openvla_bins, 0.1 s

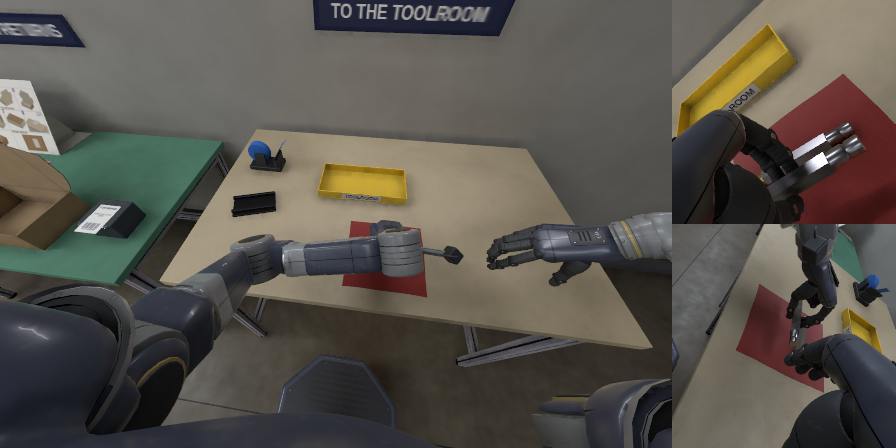R 379 97 452, -6 59 81, -95 -29 14, 96, tips 15 -12 123, 21 106 124, 4 106 125, -13 107 122, -28 104 102. L 136 71 592, 1 57 82, -15 82 -56, 15, tips 14 -32 124, 23 -62 125, 6 -62 125, -10 -43 56, -22 -42 51. Base. Head 9 53. Camera 569, 0 -60 -80

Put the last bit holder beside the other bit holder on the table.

128 128 128 128 128 128 255 128 128 128 128 128 128 128 128 128 128 128 128 128 128 128 128 131 132 128 128 128 1 128 128 128 128 128 128 128 128 128 128 128 128 128 128 128 128 128 128 128 128
